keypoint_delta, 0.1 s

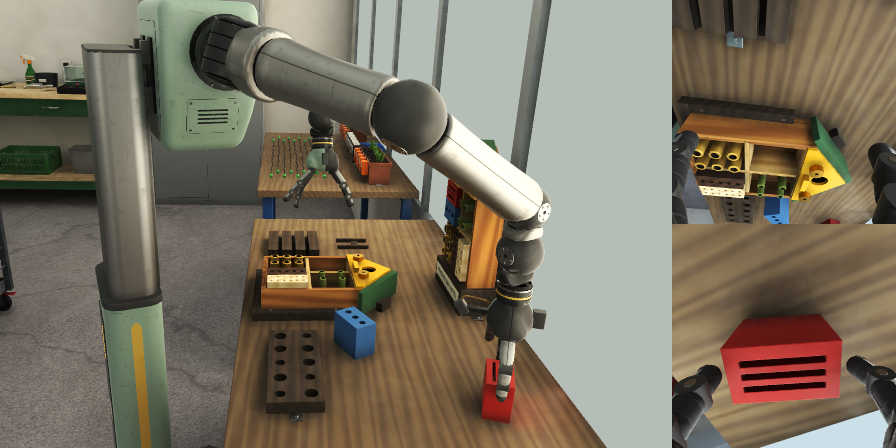R 318 584 885, 0 100 1, 25 -1 97, 97, tips 0 -58 145, 23 102 130, 0 56 147, -23 103 129. L -18 477 1531, 5 95 -30, 99 0 15, 126, tips 0 76 145, 23 -102 130, 0 -74 147, -23 -102 129. Base. Camera 659, 1 33 94, 100 -4 0

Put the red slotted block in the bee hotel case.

R500500500501499504499499495t500503500i500500500m500497500r500500500 L500500500t500500500i500500500m500499499r500500500 B500500500
